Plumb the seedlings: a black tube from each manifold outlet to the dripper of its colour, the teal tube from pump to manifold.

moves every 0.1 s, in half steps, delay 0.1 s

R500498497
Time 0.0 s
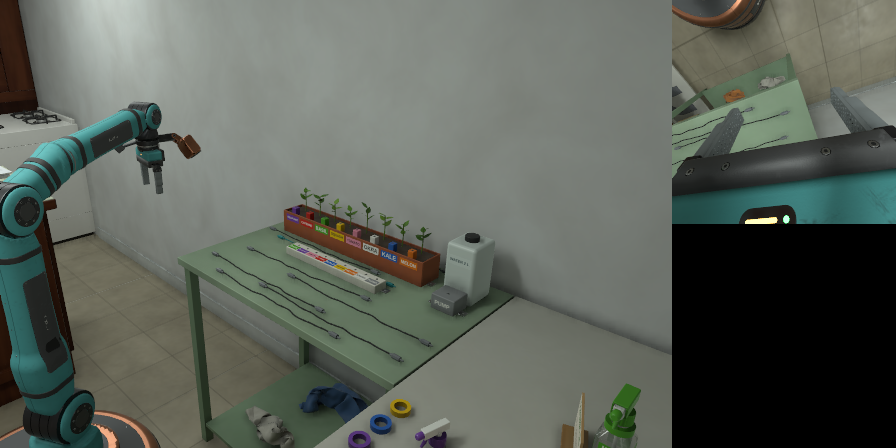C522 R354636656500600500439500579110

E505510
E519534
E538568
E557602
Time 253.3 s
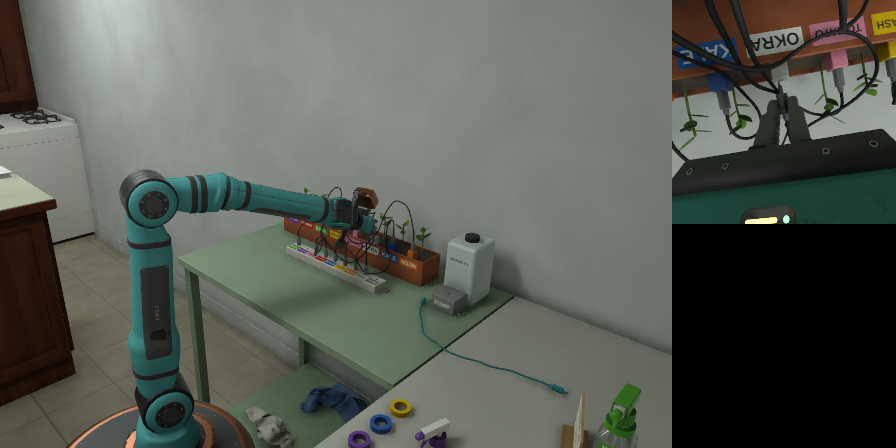C522 R534670659549549572417500556012

R511502519
R505500511
R502504503
R498506501
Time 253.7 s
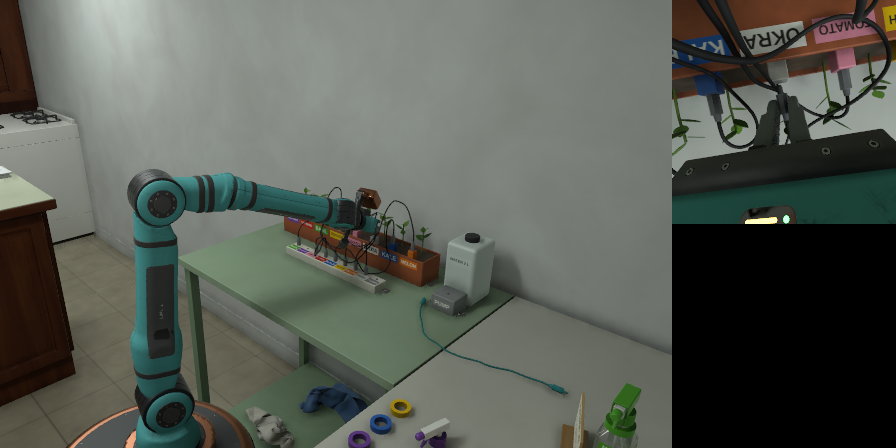C522 R536671662549549572417500556012

R500512500
R497514499
R499520498
R500524500497500502500
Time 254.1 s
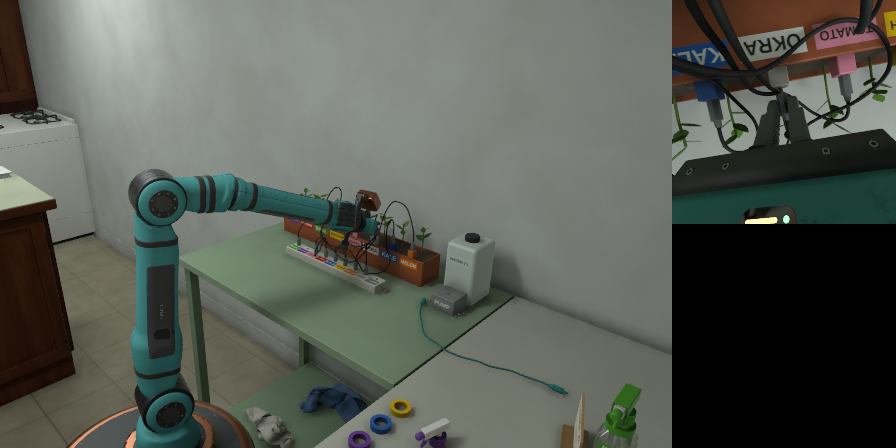C522 R536673662549548573417500556012

R501528502
R501534502494500506500
hold
R501530502
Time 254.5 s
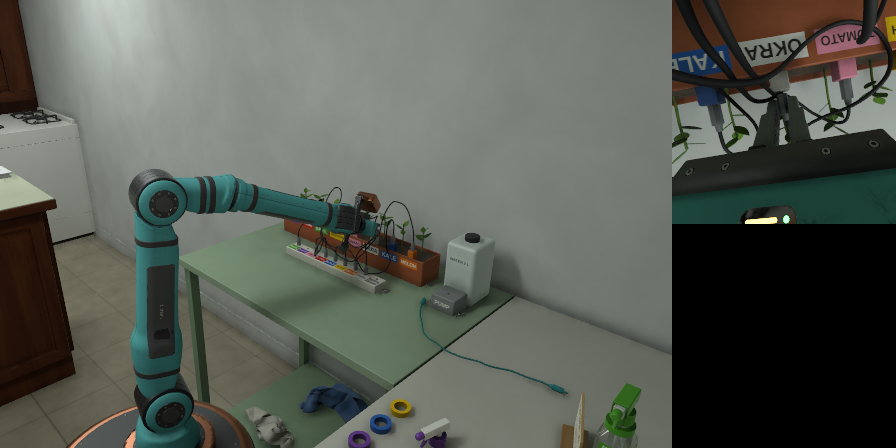C522 R536674662550547573417501556012

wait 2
R500520500
R500514500496500505500
R500518500
R500524500496500505500
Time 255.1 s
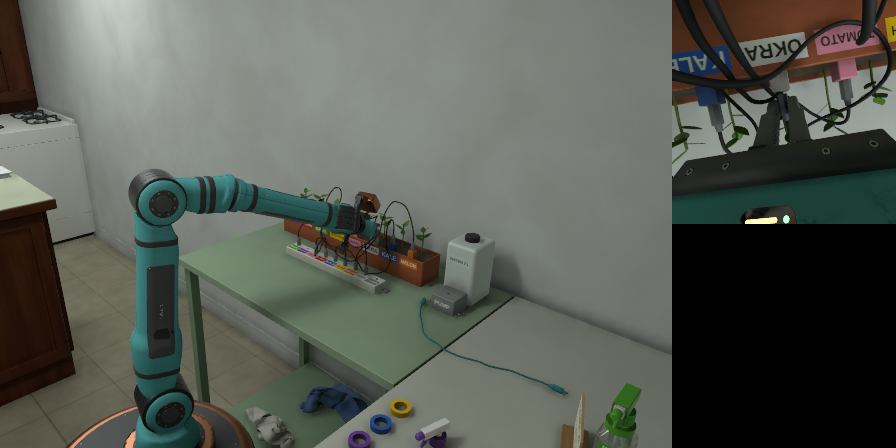C522 R536674662550548573417501556012

R500528500494500506500
R501534502
hold
hold
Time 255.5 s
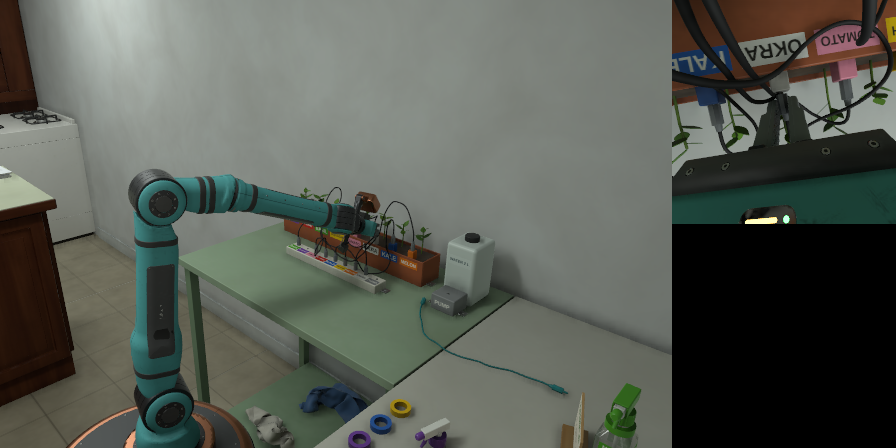C522 R536674662550547573417501556012

hold
R500514500495500506500
R500496500498500504500
R499488498
R499480498
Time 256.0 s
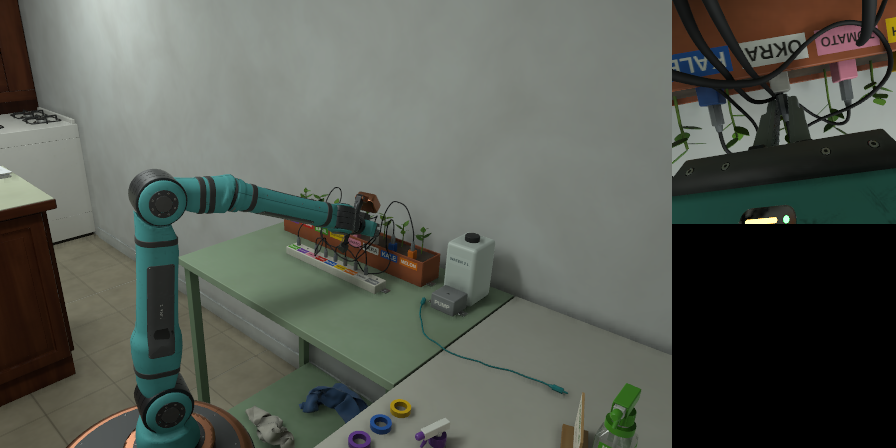C522 R536675662550548572417501556012

R499472498
R498462497
R495454496503500498500
R488462496
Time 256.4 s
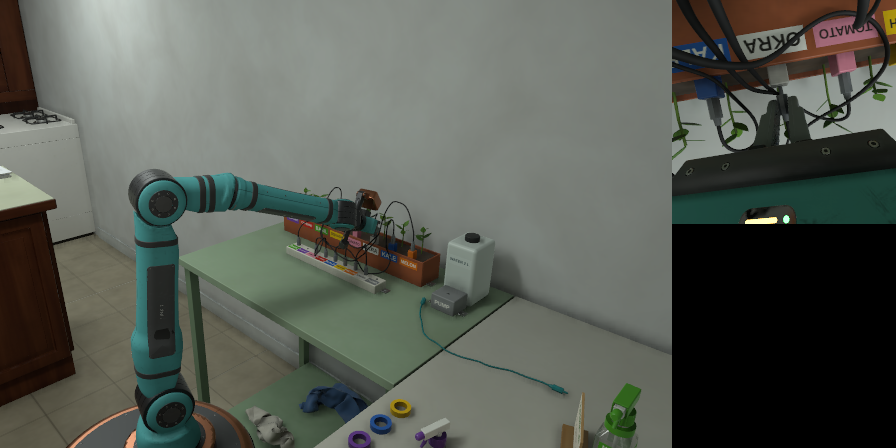C522 R536671662549549572417500556012

R475474495
R464488493
R464502493
R472512495
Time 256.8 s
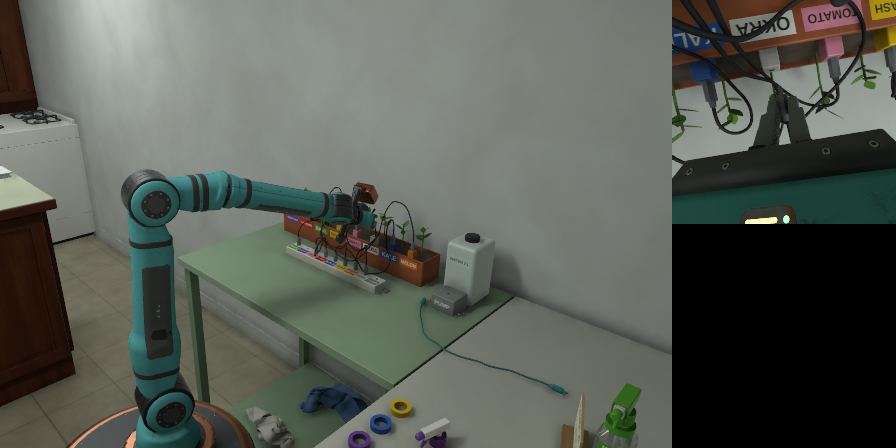C522 R532667662549548572417500556012

R486514497
hold
hold
hold
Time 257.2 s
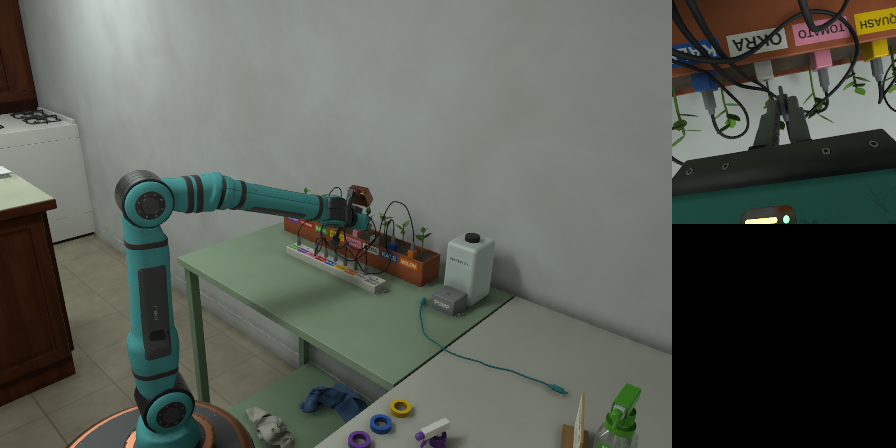C522 R529669661549548572417500556012

R501504502500486500500
R507510503498472501500
R515516505498460501500
R516512504500460500500
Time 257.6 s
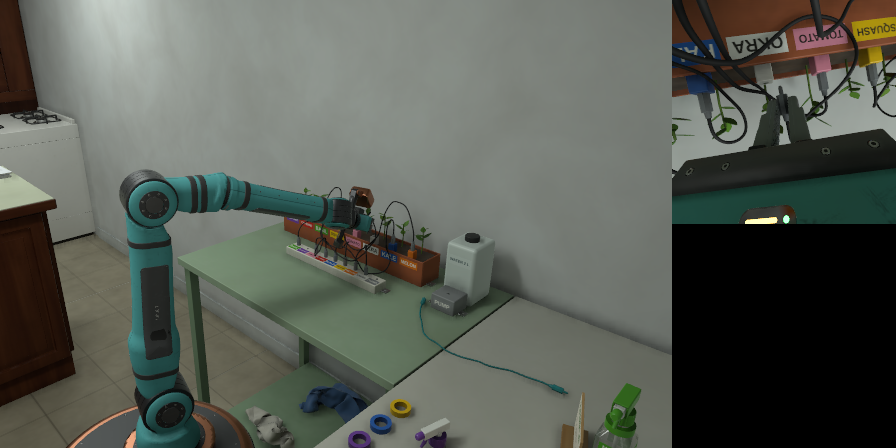C522 R530670661541549577412500547012

R515508504502472499500
R512502504
R512500504
R511498507
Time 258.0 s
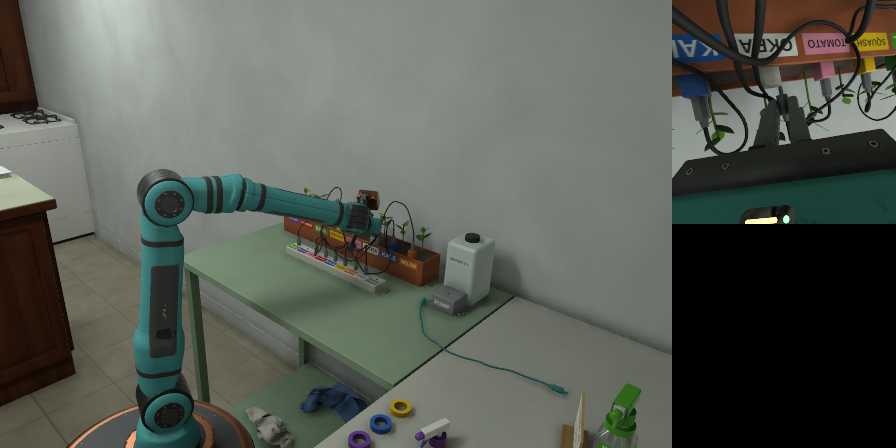C522 R533672662529549582406500533012

R513498506
R512498504500500500500
R512498498
R508498493
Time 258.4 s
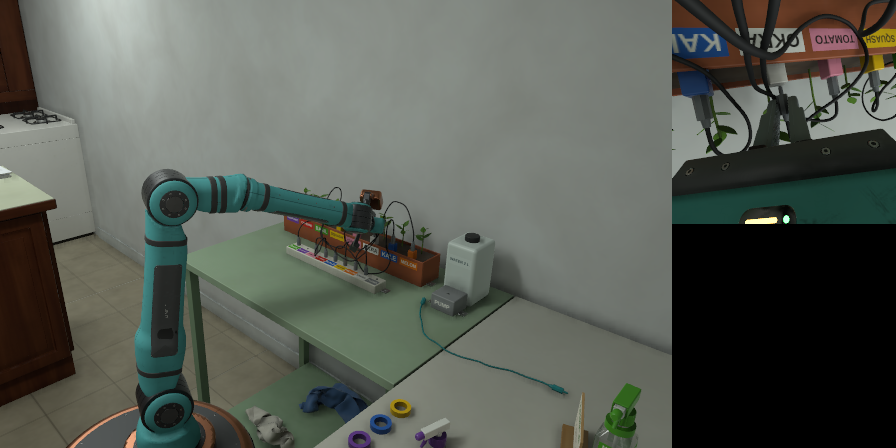C522 R536672663529549582406500533012

R502496493
R494496496
R493498498
hold
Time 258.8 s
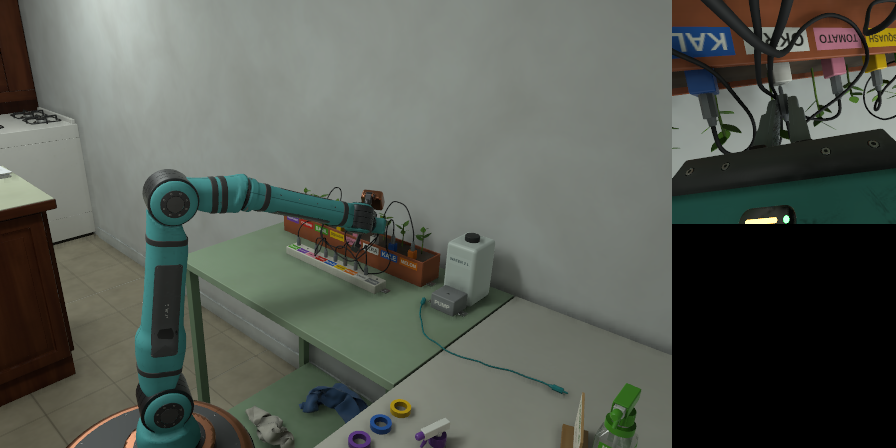C522 R536672662529549582406500533012

R498502501
R498502501
R498506501
R497506499
